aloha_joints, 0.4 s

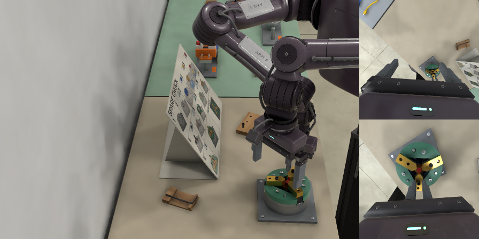R joints 95 13 -128 127 -57 -17 -7, 256 -63 113, 0 0 -100, 40 -92 0, 15. L joints 124 19 -116 92 -75 32 159, 506 81 367, 0 0 -100, 0 -100 0, 110. Torso joints 887. Base. Camera 1168 626 1161, -47 -64 -61, -78 63 -5
[2.167, 0.331, -2.027, 1.599, -1.316, 0.550, 2.779, 1.00, 1.652, 0.230, -2.226, 2.208, -0.993, -0.297, -0.115, 0.13, 0.887, 0.000, 0.000, 0.000]

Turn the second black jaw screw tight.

[2.160, 0.332, -2.028, 1.602, -1.310, 0.543, 2.783, 1.00, 1.732, 0.151, -2.313, 2.210, -0.881, -0.266, -0.926, 0.13, 0.891, 0.000, 0.000, 0.000]
